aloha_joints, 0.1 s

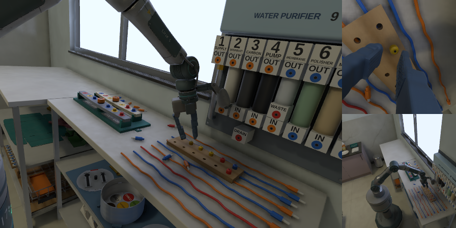R joints -6 43 84 -15 40 134, 723 27 897, 26 -14 -96, 84 -45 29, 27. Torso joints 134. Base. Camera 292 -493 1197, 50 80 -33, 87 -48 15
[-0.098, 0.749, 1.467, -0.263, 0.690, 2.343, 0.30, 0.134, 0.000, 0.000, 0.000]

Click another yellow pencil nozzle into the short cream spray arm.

[-0.097, 0.755, 1.459, -0.262, 0.694, 2.341, 0.30, 0.134, 0.000, 0.000, 0.000]
